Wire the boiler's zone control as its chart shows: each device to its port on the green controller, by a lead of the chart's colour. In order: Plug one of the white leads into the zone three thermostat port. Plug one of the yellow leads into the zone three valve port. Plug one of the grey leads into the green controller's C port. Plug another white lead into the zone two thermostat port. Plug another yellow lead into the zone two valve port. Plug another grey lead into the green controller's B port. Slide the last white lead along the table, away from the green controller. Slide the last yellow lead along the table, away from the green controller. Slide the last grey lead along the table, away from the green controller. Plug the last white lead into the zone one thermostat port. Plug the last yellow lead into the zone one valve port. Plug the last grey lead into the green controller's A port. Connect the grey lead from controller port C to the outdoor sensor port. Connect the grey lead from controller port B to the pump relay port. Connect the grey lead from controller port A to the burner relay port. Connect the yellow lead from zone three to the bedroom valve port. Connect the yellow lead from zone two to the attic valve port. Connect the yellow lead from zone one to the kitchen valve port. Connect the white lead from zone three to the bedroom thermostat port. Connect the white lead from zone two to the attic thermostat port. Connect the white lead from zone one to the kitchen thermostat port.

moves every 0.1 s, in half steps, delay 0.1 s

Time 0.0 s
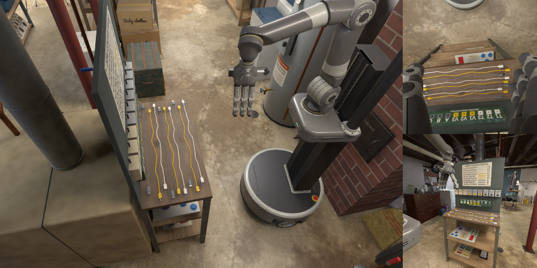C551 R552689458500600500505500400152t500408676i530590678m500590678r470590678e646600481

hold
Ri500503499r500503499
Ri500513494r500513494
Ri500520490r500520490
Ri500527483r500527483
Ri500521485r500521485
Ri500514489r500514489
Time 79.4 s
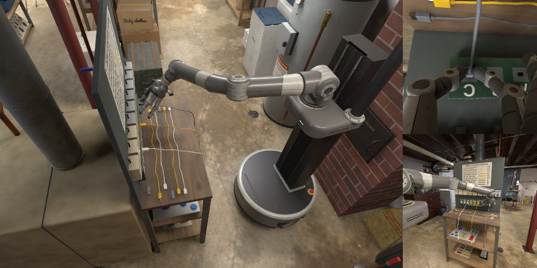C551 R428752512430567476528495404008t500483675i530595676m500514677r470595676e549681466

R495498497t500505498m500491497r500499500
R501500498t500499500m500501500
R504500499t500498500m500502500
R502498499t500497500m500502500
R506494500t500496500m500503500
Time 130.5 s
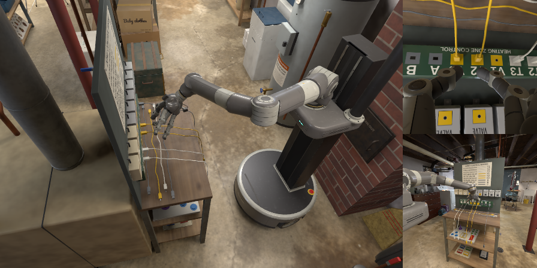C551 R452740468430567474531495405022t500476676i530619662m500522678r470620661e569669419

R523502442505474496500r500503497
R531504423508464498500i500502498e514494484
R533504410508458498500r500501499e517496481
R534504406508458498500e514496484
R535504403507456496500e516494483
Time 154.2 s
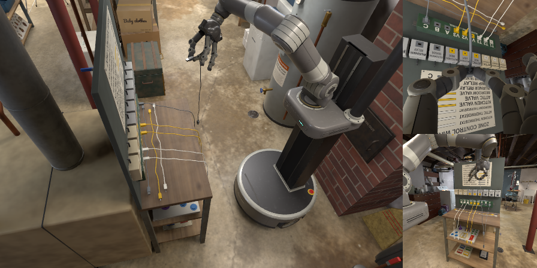C551 R499672506447570452562493422009t500483676i530595676m500515678r470594676e581611452

R463598494502514499500e460558474
R464600496502514499500e462558475
R464600496500514500500e463560479
R463598494500514500500e466562480
R461596494500514500500e469562479
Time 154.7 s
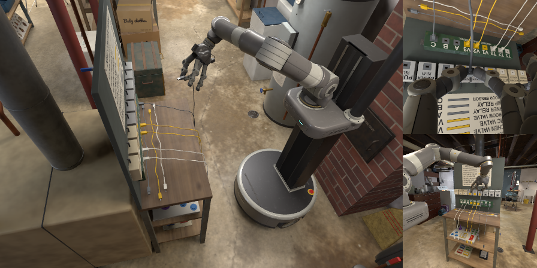C551 R488700505441570460550493414008t500483675i530595676m500515678r470595676e570627446

R457592493501514502500e472562483
R448580493501514502500e475560486
R440566492500512500500e478554489
R431552492500512500500e479554493
R423540492500510500500
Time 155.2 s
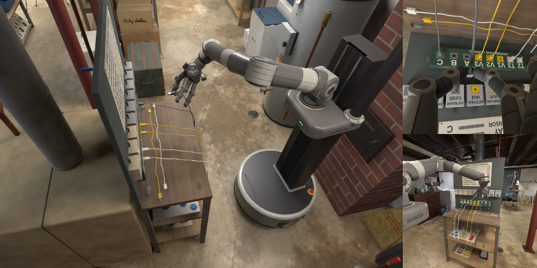C551 R475723504436570467540493408008t500483675i530595676m500515678r470595676e562644443

R420534489500510500500
R418532489501510502500
R423530490501510502500e485548504
R431524490501508502500e487548504
R450516491501506502500e491532505
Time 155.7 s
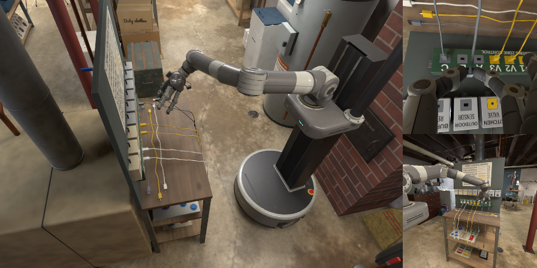C551 R453734502434570474531493405008t500483675i530595676m500515678r470595676e557657445

R469510494
R482504497501502502500
Rt500517493i500499501m500471486r500499500
Rt500511495i500497502m500479491r500497501
Rt500509497i500498501m500484493r500498501
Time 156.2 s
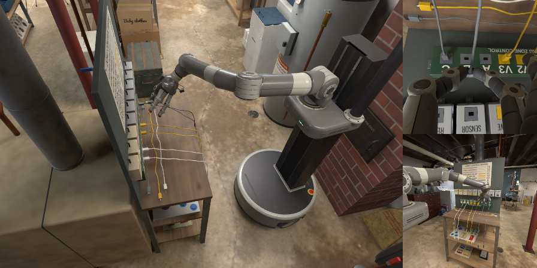C551 R445737501433570476528494404008t500483675i530595676m500515678r470595676e555662446

Ri500499500
R498504499498502501500i500501500r500501500
R494514500t500510496
R487528499496500499500
R479544498494498500500
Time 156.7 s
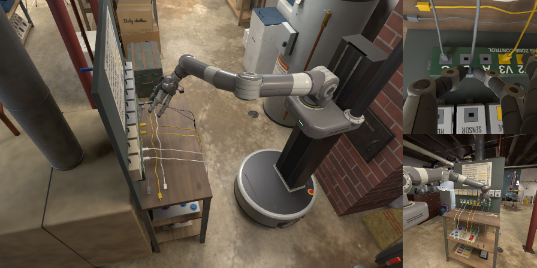C551 R445738501432570476527493404009t500482676i530594677m500515678r470594677e555663447

R474552495492498502500
R472550495492500502500t500511495i500500499m500482492r500501499
R474536495t500513495m500479491
R478518496498500501500t500515494m500476489
R487506497t500514494m500478489r500499500
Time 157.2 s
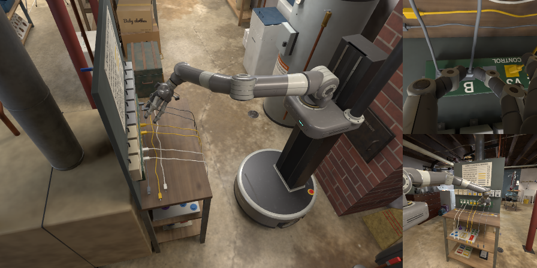C551 R438751500432568471528488405009t500483676i530594677m500515678r470594676e551671454

Rt500510496i500499501m500484493e498510501
Ri500500501
Rr500501500
hold
R499500498
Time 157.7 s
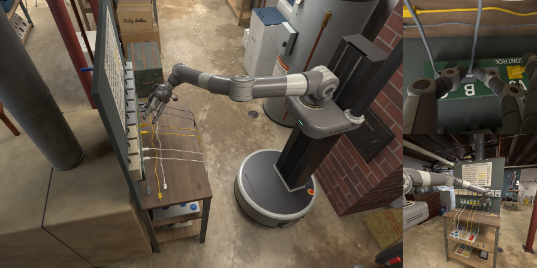C551 R436752499432568471528487405009t500483676i530594677m500515678r470594676e551673455

R498500499
R493500498
R487500497
R484500496
R480500495i500500499m500482492
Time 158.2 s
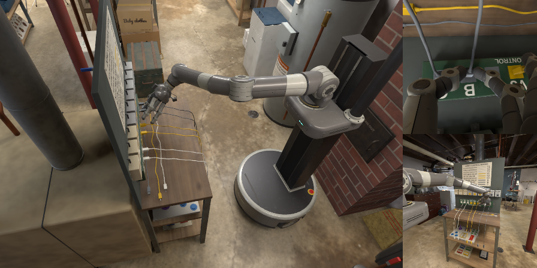C551 R434752499432568471528487405009t500483676i530594677m500515678r470595676e551674456

R473500493t500512495m500478490
R476500494t500514495i500501499m500475489
R477498492499500502500t500516493m500472487
Rt500518492m500470485
Rt500520491m500466483
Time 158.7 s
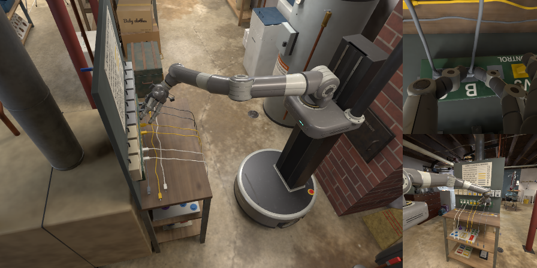C551 R431752499433568471528487405008t500484675i530594676m500516678r470595676e550675458

hold
hold
R497500497
R506500498
R506500498
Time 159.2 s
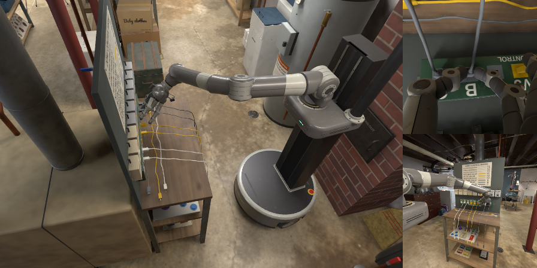C551 R432752499432567471528487405008t500484675i530594676m500516678r470595676e550675458

Rt500518492m500470485r500499500
Rt500519491m500469484
Rt500521490m500467483
R501500498
R493500496t500520491r500501500
R484500494
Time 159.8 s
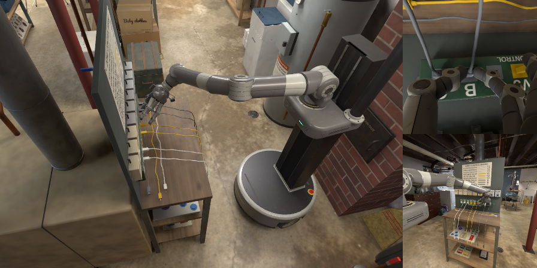C551 R432752498432567471528487405008t500484675i530594676m500515678r470594676e550675457

R484500494
Rt500515494m500474489
R493500496t500505498m500491497
R499500498t500499500m500501500
R501500498t500498500m500502500
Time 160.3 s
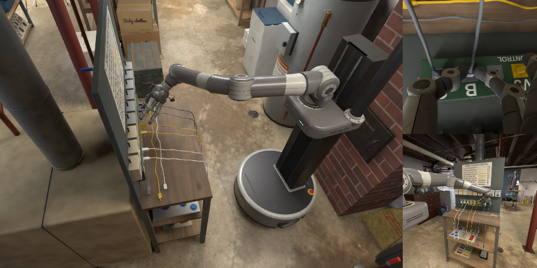C551 R432752499432567471528487405010t500484675i530594676m500516678r470595676e550675458

Rt500497500m500502500
R502496499t500496500m500503500
R507492502t500494500i500514493m500504500r500507497
R521476515t500494501i500517491r500520488
R535460528t500497501i500517490r500520488e504468493
